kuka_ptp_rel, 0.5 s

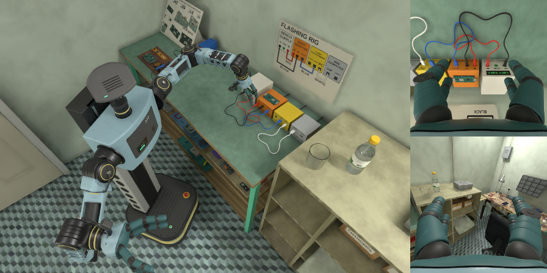R joints 20 56 44 121 -98 75 -100, 456 -410 471, 96 28 -7, 29 -94 18, 112, tips 19 -66 131, 19 66 131, -19 66 131, -19 -66 131. L joints 56 88 -42 108 78 -101 -13, 420 487 181, 11 22 -97, -87 49 1, 101, tips 19 59 131, 19 -59 131, -19 -59 132, -19 59 131. Torso joints 655. Base. Camera 687 -510 1157, -29 53 -80, 92 39 -7

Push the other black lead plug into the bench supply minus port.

R: PTP_REL {A1 0.04, A2 0.03, A3 0.21, A4 0.16, A5 0.08, A6 0.17, A7 0.14}
L: PTP_REL {A1 13.06, A2 -13.88, A3 -8.22, A4 -0.09, A5 -13.98, A6 -9.65, A7 4.48}
L: GRIP(101.9)
